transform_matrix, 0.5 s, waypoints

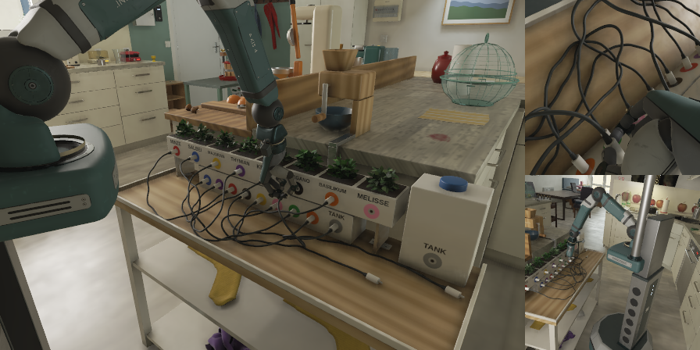R 563 119 104, 50 -45 -74, -30 71 -64, 2, tips 18 34 106, 19 58 108, 6 46 61. Base. Camera 143 -571 504, 40 83 -39, 90 -44 -1
matrix: -0.813 -0.301 0.499 0.563 -0.539 0.711 -0.451 0.119 -0.219 -0.636 -0.740 0.104; gripper: 0.002; thumb: 0.018 0.034 0.106; index: 0.019 0.058 0.108; middle: 0.006 0.046 0.061
base: 0.000 0.000 0.000

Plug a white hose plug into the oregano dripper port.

matrix: -0.809 -0.388 0.441 0.578 -0.576 0.675 -0.461 0.126 -0.119 -0.627 -0.770 0.102; gripper: 0.000; thumb: 0.020 0.049 0.098; index: 0.021 0.042 0.097; middle: 0.006 0.045 0.062
